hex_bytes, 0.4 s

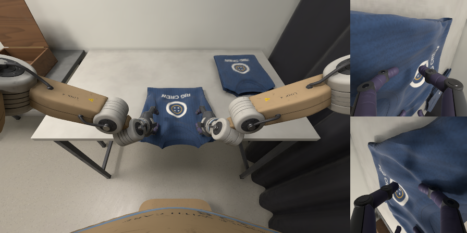R 100 519 377, -20 69 70, 0 71 -70, 35, tips 0 -26 146, 0 26 147. L -80 522 376, 21 69 69, 1 -71 71, 36, tips 0 26 146, 0 -26 146. Base. Head 0 53. Camera 567, 0 80 60, 100 0 0

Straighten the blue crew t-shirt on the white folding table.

80B83883C800800800B938008008008008008008087C1836800800800B7D800800800800800800800800800800800
